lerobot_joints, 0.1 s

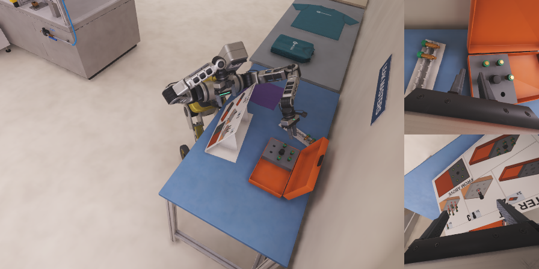R joints 141 37 -73 107 -56 104 -119, 292 -100 273, 40 16 -90, -37 93 0, 110. L joints 131 37 -118 94 -90 72 71, 563 211 114, 55 13 -82, 29 -96 5, 29. Torso joints 236. Base. Camera 1128 -705 1218, -55 30 -78, 42 90 6
{"right_j1.pos": 140.7, "right_j2.pos": 37.3, "right_j3.pos": -73.2, "right_j4.pos": 107.4, "right_j5.pos": -55.6, "right_j6.pos": 103.9, "right_j7.pos": -119.3, "right_grip.pos": 100, "left_j1.pos": 131.0, "left_j2.pos": 37.2, "left_j3.pos": -117.8, "left_j4.pos": 93.9, "left_j5.pos": -90.0, "left_j6.pos": 72.3, "left_j7.pos": 71.4, "left_grip.pos": 27, "t1.pos": 235.8, "forward.pos": 0.0, "left.pos": 0.0, "turn_left.pos": 0.0}

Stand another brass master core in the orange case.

{"right_j1.pos": 140.7, "right_j2.pos": 37.3, "right_j3.pos": -73.2, "right_j4.pos": 107.3, "right_j5.pos": -55.6, "right_j6.pos": 103.9, "right_j7.pos": -119.3, "right_grip.pos": 100, "left_j1.pos": 129.9, "left_j2.pos": 36.8, "left_j3.pos": -116.4, "left_j4.pos": 83.6, "left_j5.pos": -79.7, "left_j6.pos": 80.4, "left_j7.pos": 70.1, "left_grip.pos": 27, "t1.pos": 235.7, "forward.pos": 0.0, "left.pos": -0.1, "turn_left.pos": 0.0}
